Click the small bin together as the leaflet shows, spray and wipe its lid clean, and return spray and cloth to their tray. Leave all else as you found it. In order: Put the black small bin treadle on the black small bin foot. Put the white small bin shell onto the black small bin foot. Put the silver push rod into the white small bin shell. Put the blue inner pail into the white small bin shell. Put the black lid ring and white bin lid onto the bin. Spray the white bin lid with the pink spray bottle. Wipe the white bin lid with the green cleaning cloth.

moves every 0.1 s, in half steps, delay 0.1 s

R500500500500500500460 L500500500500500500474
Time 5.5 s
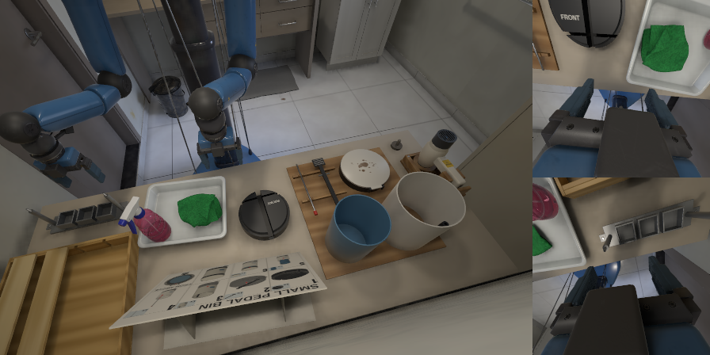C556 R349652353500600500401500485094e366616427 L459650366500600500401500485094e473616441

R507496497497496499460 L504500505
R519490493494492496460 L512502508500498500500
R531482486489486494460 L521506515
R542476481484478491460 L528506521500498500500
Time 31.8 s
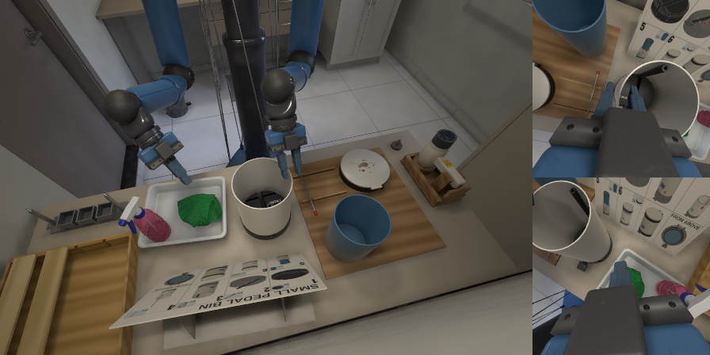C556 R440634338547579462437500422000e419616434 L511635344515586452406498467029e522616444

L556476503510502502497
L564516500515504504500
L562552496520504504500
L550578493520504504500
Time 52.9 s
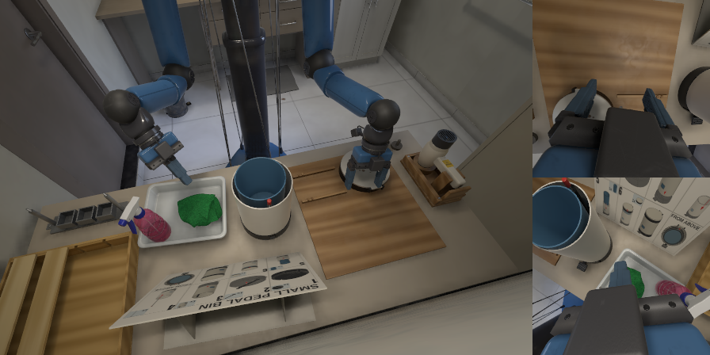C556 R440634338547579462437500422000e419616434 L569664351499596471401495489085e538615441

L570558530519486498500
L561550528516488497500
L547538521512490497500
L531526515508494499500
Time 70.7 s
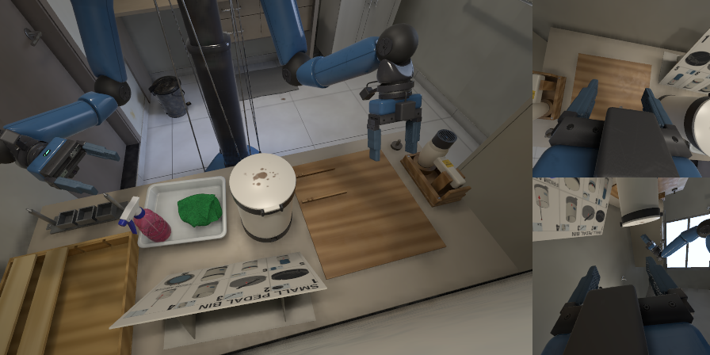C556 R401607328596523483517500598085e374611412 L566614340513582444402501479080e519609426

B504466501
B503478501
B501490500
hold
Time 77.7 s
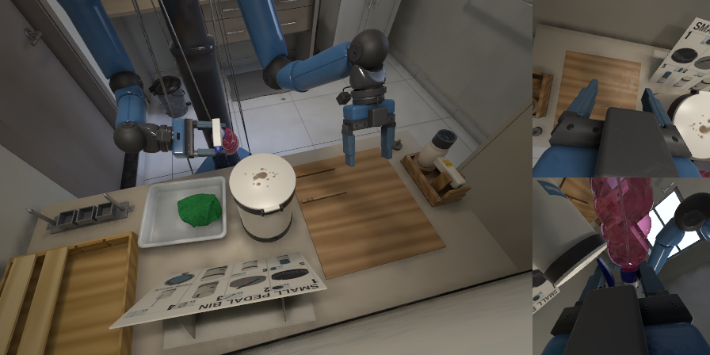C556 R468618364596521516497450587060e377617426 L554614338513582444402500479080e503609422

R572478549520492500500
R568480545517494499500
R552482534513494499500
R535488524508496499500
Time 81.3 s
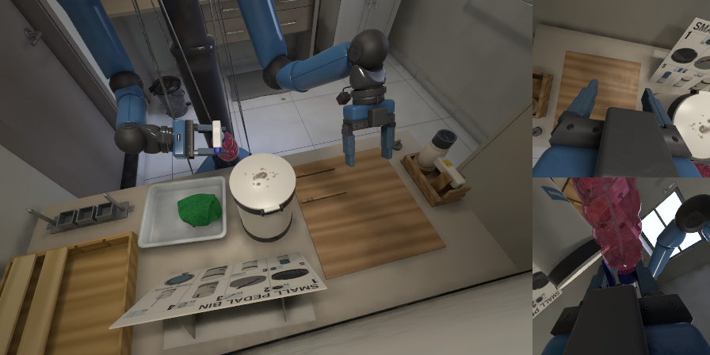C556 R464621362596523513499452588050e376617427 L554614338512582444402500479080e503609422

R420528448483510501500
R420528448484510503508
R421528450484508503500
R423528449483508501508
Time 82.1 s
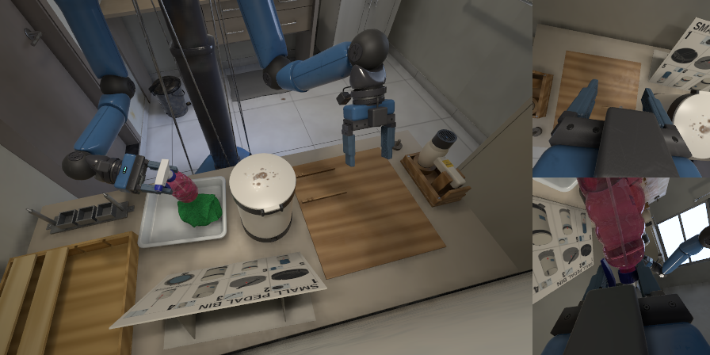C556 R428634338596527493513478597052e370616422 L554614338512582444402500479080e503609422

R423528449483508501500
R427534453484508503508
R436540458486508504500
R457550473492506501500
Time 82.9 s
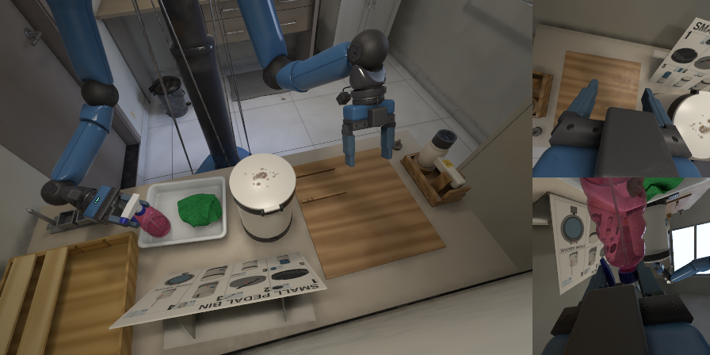C556 R405653323595526481521495598053e363612409 L554614338513582444402500479080e503609422

R501508502500500500531
hold
hold
hold
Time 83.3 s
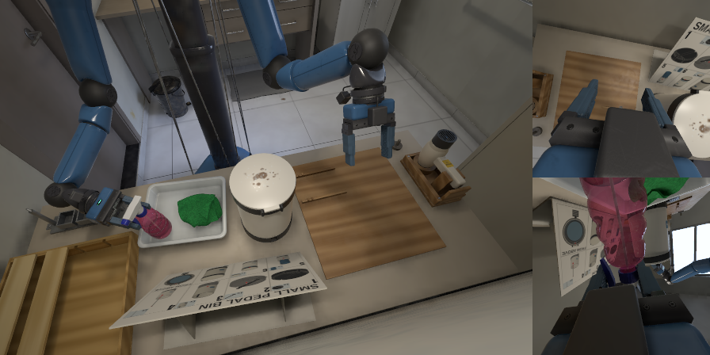C556 R404654323595525480521496598058e363612407 L554614338513582444402500479080e503609422

hold
R501500502
hold
hold
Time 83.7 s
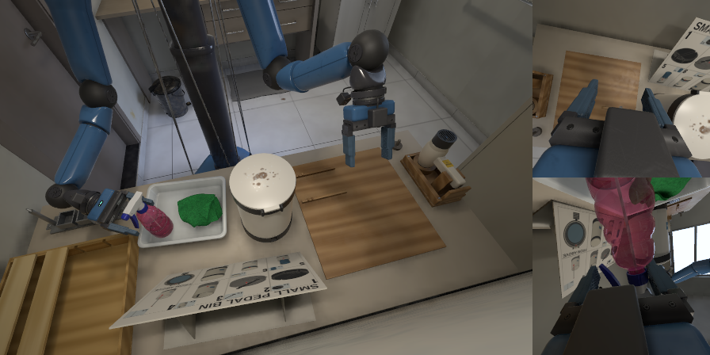C556 R405655323595526481521495598084e363612408 L554614338513582444402500479080e503609422

hold
hold
R477494503
R454484509
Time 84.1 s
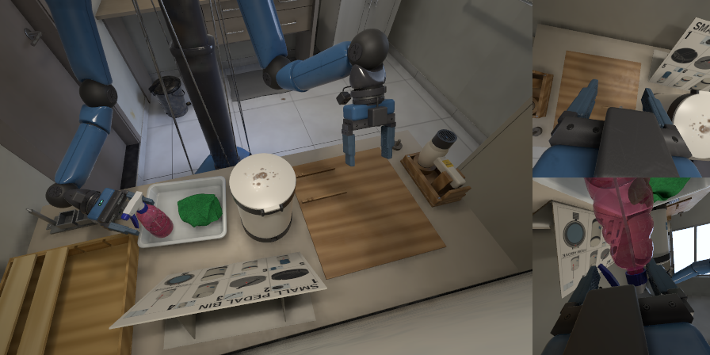C556 R405655323595526481521495598084e363612408 L554614338513582444402500479080e503609422

R447466513499500507500
R451448513499498513500
R471428508499496518500
R496420506501494522500
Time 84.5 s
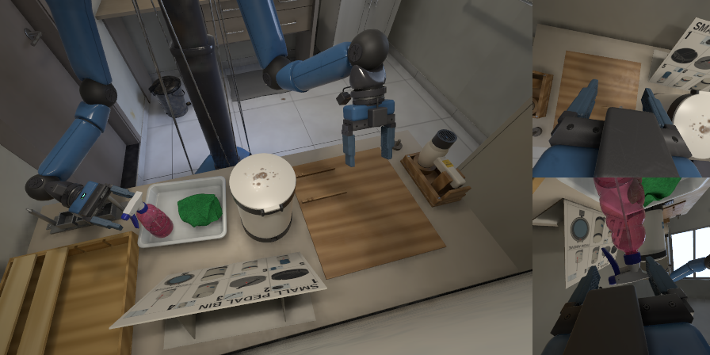C556 R394648325593531481521497598084e361613411 L554614338513582444402500479080e503609422

R515434509502494519500
R530458513500496515486
R549482522500496520500
R569500533501492526500
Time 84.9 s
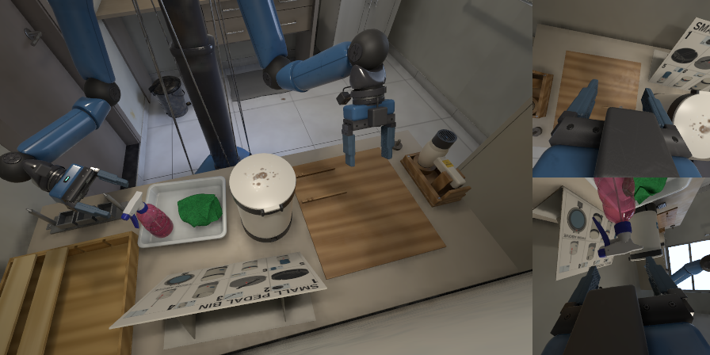C556 R396634327588544484518499598084e363614414 L554614338513582444402500479080e503609422

R581508541501490537500
R585514544500490546500
R579534542500488550500
R566556536501486552500
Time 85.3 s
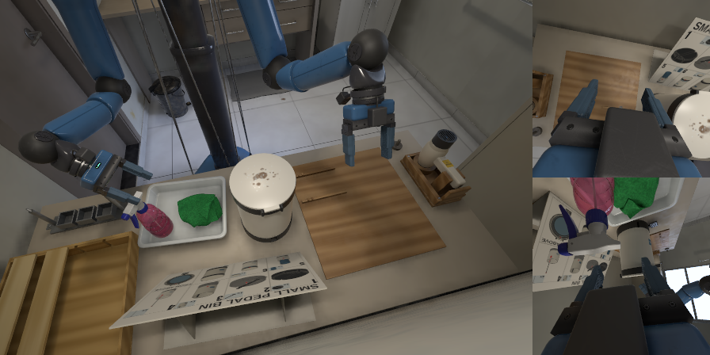C556 R413636336573567490511503599070e370616419 L554614338513582444402500479080e503609422

R552576529502486554500
R541590523502488554500
R530598519500490550500
R523600518501490548500
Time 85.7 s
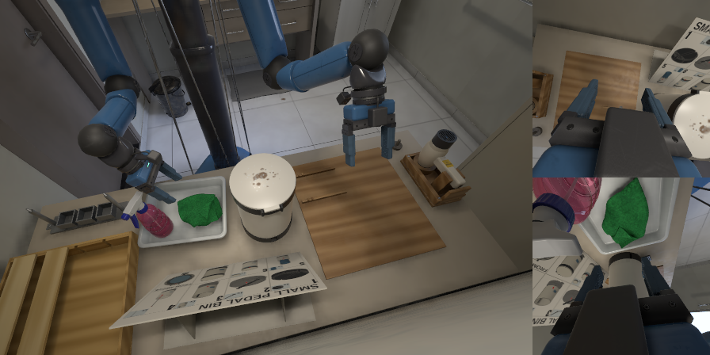C556 R426652343540591497499504600070e377615419 L554614338513582444402500479080e503609422

R517594514501490543500
R512584512501490537500
R508564508499494527500
R504542505499496518500
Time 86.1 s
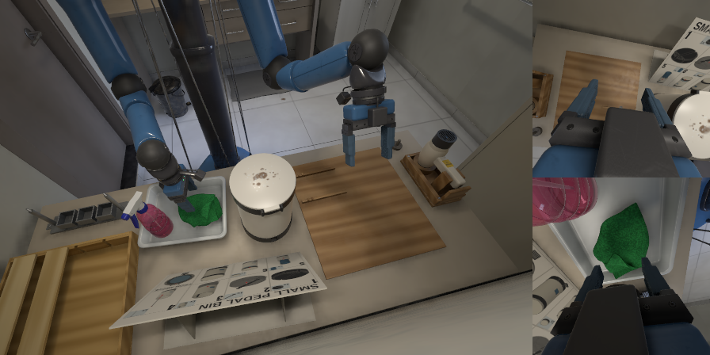C556 R430673346508600500490501600070e385613415 L554614338513582444402500479080e503609422

R501520502
hold
R500498500500500500500
hold
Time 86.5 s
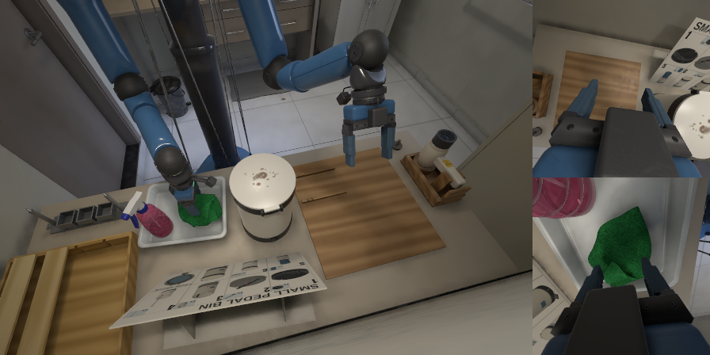C556 R431679346500600500489500599070e387612413 L554614338513582444402500479080e503609422

R500502500
R501518502
R503534501
R502542499
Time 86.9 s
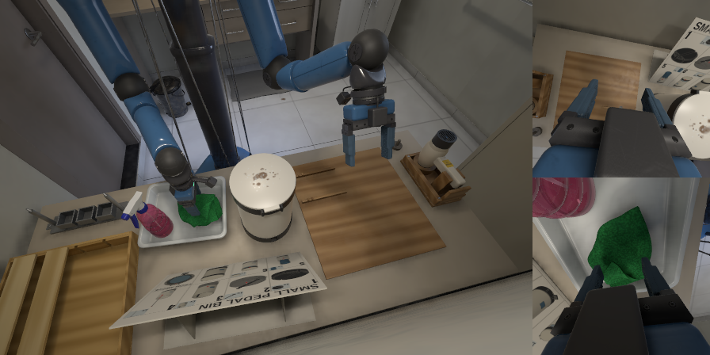C556 R431681347500600500489500599070e388612413 L554614338513582444402500479080e503609422

R500544500
R499538503
R501528502500500500490
R500516500500500500490
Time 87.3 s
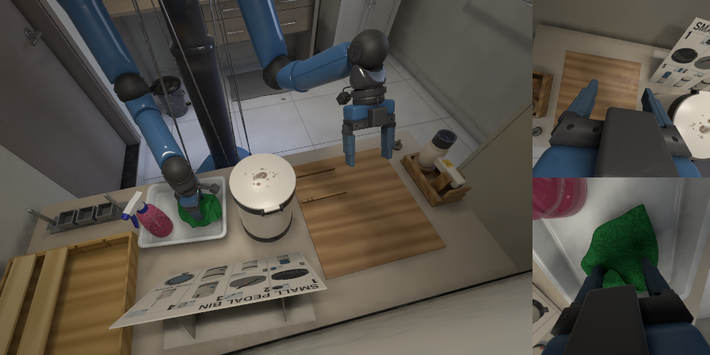C556 R431690347500600500489500599070e389611411 L554614338513582444402500479080e503609422

R498510501500500500490
hold
R499508503503498501490
R499508503504500500490
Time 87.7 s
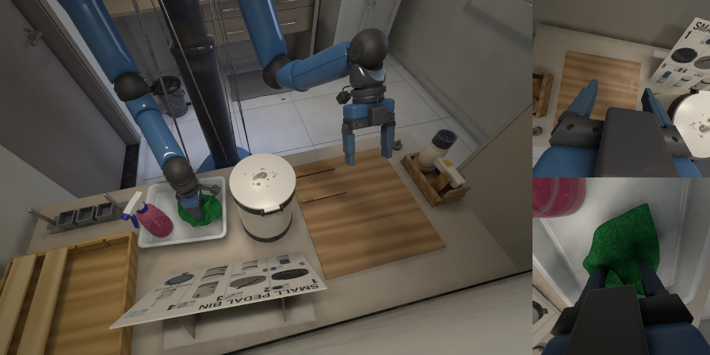C556 R431691346500600498489502599060e389611411 L554614338513582444402500479080e503609422

R498508505504500498490
R496508506502500499490
R496508506503500501490
R496508506504500500490
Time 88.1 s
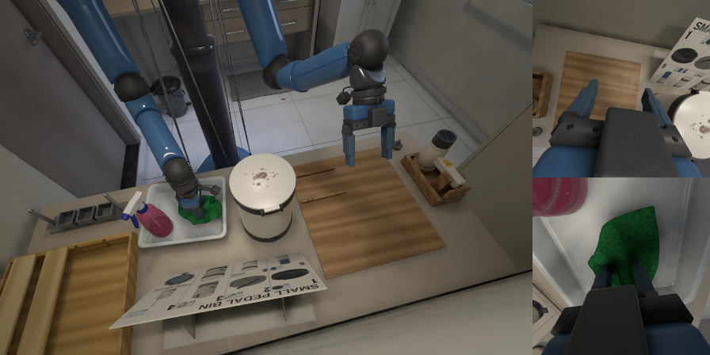C556 R431691346500600498488502599041e389611411 L554614338513582444402500479080e503609422

R498508505504500500490
R498508505504500500490
R498508505503500501490
R496508506503500501490
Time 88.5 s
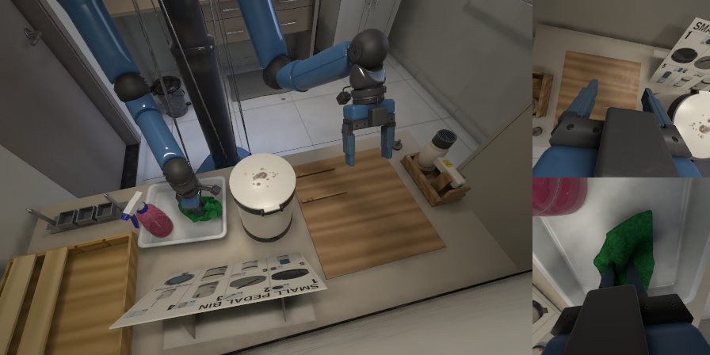C556 R431691346500600499488501599022e389611411 L554614338513582444402500479080e503609422

R496508506503500501491
R496504506503500501493
R497486503503500501494
R498460501502500499494
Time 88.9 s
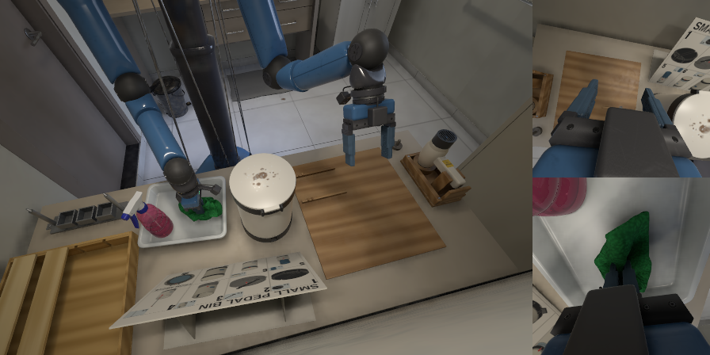C556 R431691346500600499488501599011e389611411 L554614338513582444402500479080e503609422

R501432497501502497495
R504412494503502497495
R512402484502500495500
R519398474500500491500
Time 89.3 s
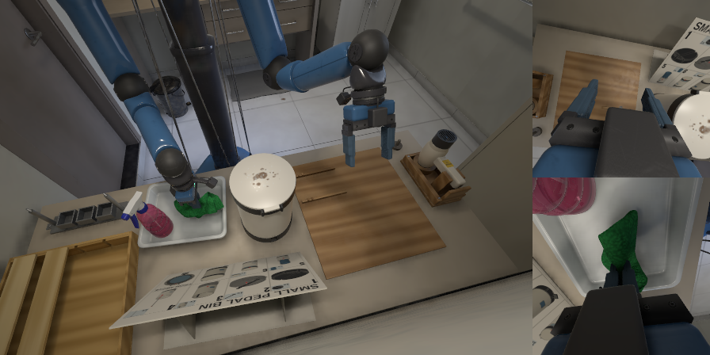C556 R432678346501600500488500599010e388612413 L554614338513582444402500479080e503609422

R524400470501500488500
R527400466503500488500
R527402466503500488500
R530402465502502486500
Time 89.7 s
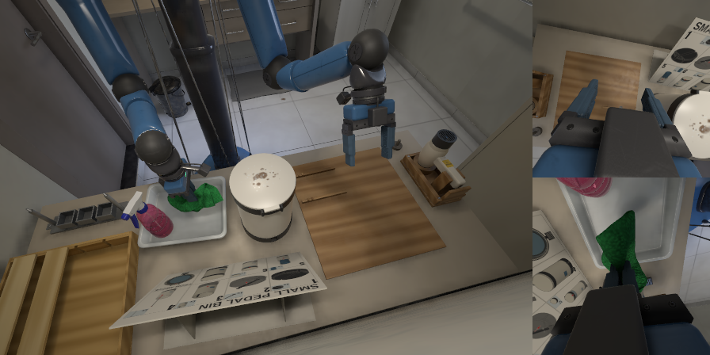C556 R437655339509600501488500599010e390609406 L554614338513582444402500479080e503609422

R535404465502502486500
R539404465501500487500
R546410465501500487500
R556418464502500486500
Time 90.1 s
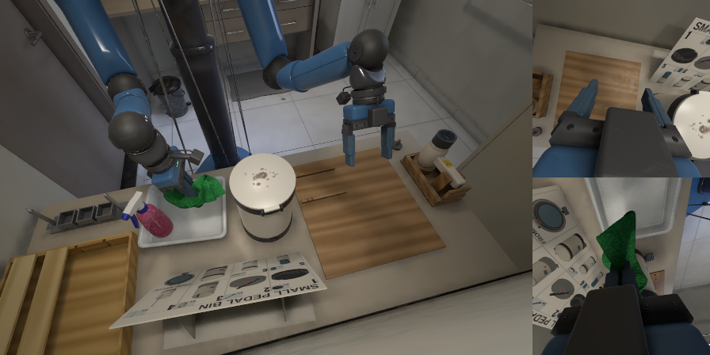C556 R444633331520598502488500599010e395602396 L554614338513582444402500479080e503609422

R568440466502502486500
R579466472501502487500
R594484485501500487500
R604494502502500484500
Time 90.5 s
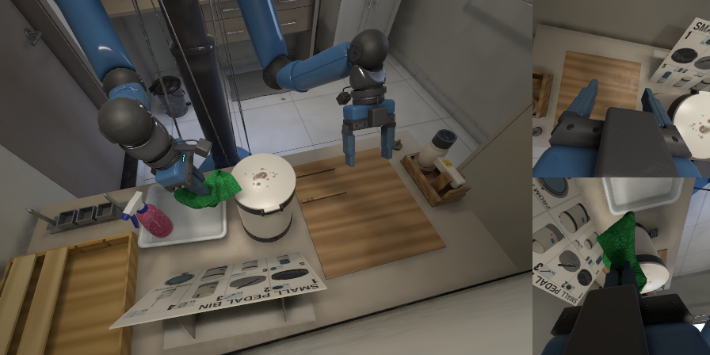C556 R459620324530595503489500599010e403592386 L554614338513582444402500479080e503609422

R598500525500502485500
R588504540501502487500
R563522538500500491500
R536540528499500494500
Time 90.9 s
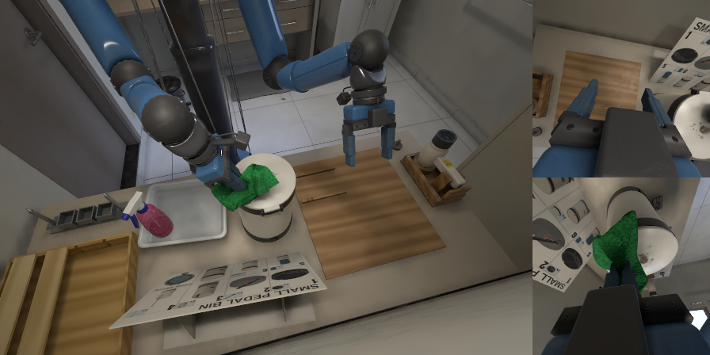C556 R481620328539592504489500599010e411587387 L554614338513582444402500479080e503609422

R515544515
R503534503
R497520499
hold
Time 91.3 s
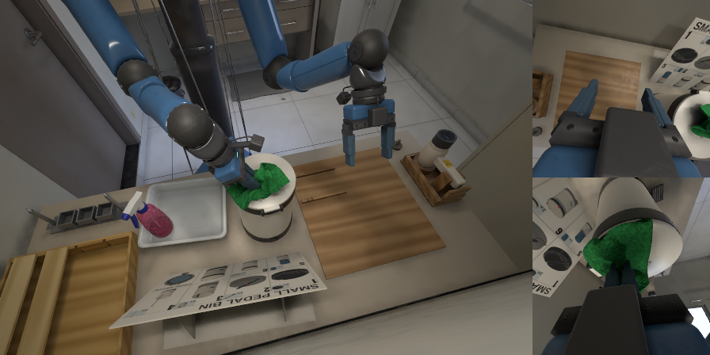C556 R486628332542591504489501599010e412590390 L554614338513582444402500479080e503609422

R498506501
hold
hold
hold
R522506506503502501500
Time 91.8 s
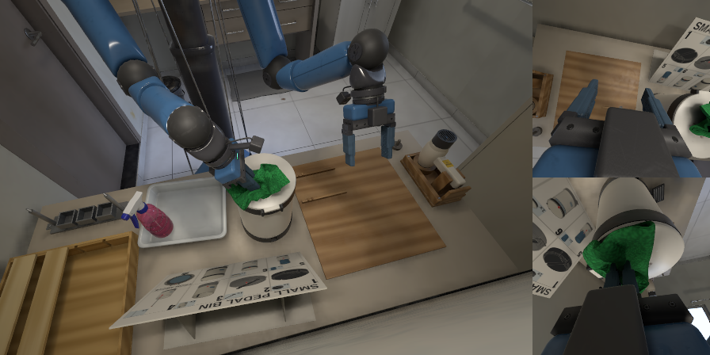C556 R486628332542591504489501599010e411590390 L554614338513582444402500479080e503609422

R548506514503504501500
R571508521
R581506525
R573506527
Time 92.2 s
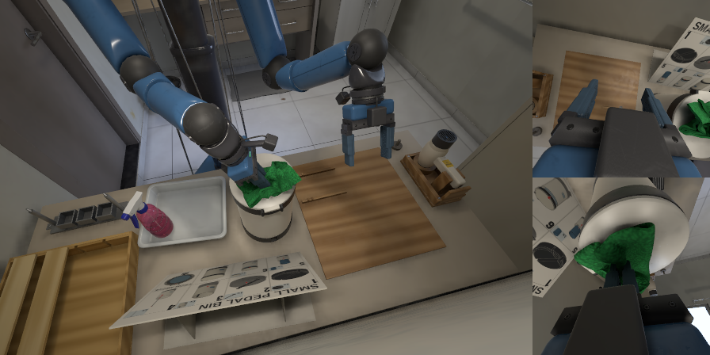C556 R495628334542591504490500600010e417586390 L554614338513582444402500479080e503609422

R554506524
R516506521
R478506514
R444506501
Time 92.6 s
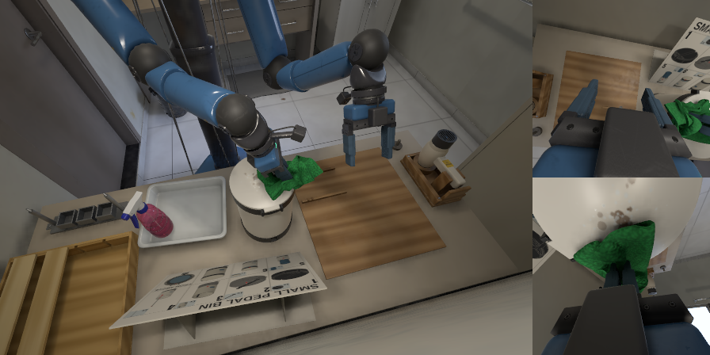C556 R506628339542591504490500600010e423581391 L554614338513582444402500479080e503609422

R420506487
R418506482
R426506485
R452506499
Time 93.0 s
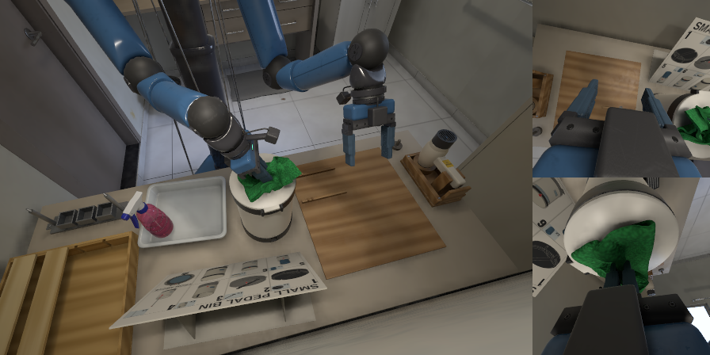C556 R492628337543590504490500600010e414590393 L554614338513582444402500479080e503609422

R483506516
R524506524
R560506528
R577506527
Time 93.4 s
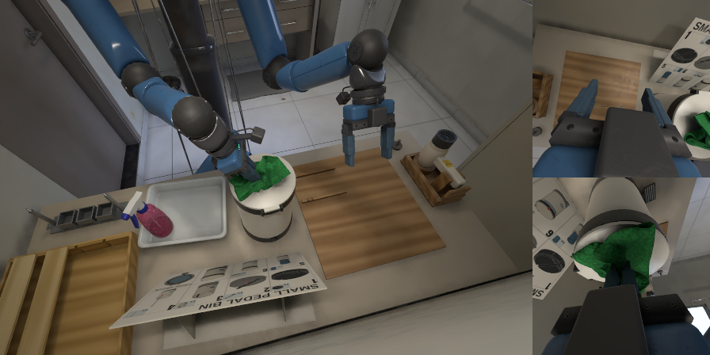C556 R488628339542591504491500600010e411593395 L554614338513582444402500479080e503609422

R577506525
R557506525
R530506524
R489506516
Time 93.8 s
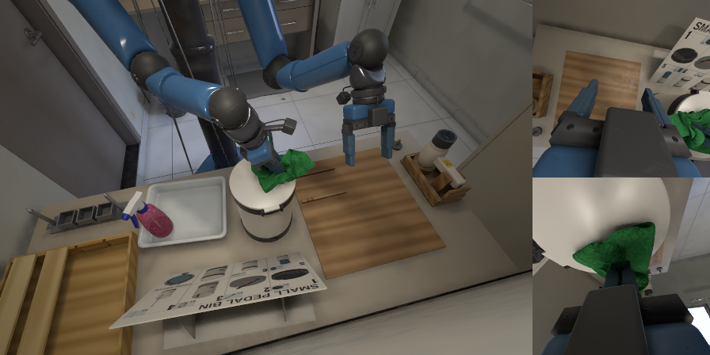C556 R503628345542591504490500600010e420588395 L554614338513582444402500479080e503609422

R451506504
R425506489
R415504481
R419498479
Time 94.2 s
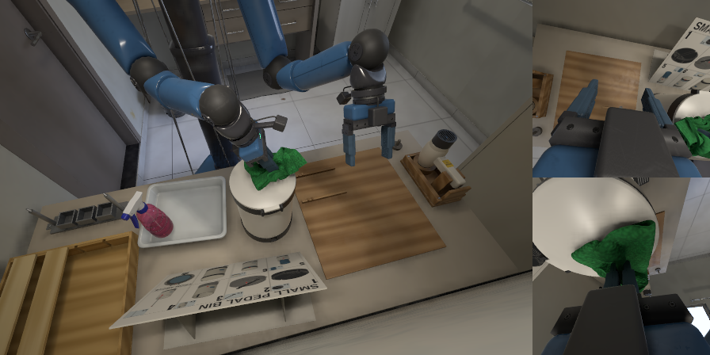C556 R496628346543590504490500600010e415593397 L554614338512582444402500479080e503609422

R429488477
R435468472499500503500
R436454463500500504500
R432466445500500509500
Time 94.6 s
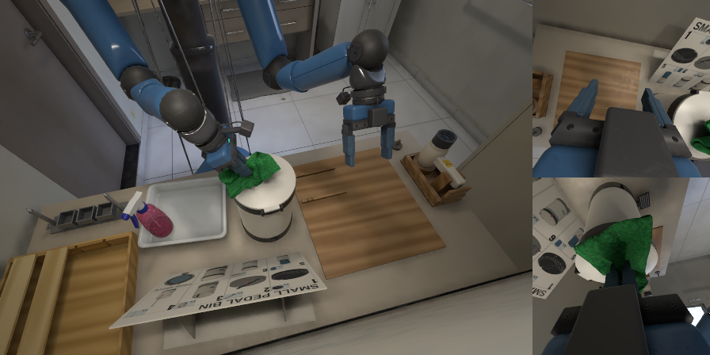C556 R479625340542591504490500600010e407597396 L554614338512582444402500479080e503609422

R427488427499500513500
R424498426498500514500
R423500440498500514500
R430508470499500512500
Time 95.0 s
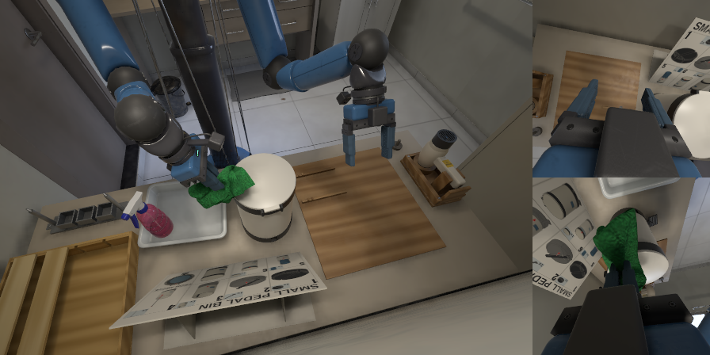C556 R463620326534594503490500599010e403593387 L554614338513582444402500479080e503609422

R440518498499500512500
R447544523499500512500
R452572539499500513500
R459588542498500514500
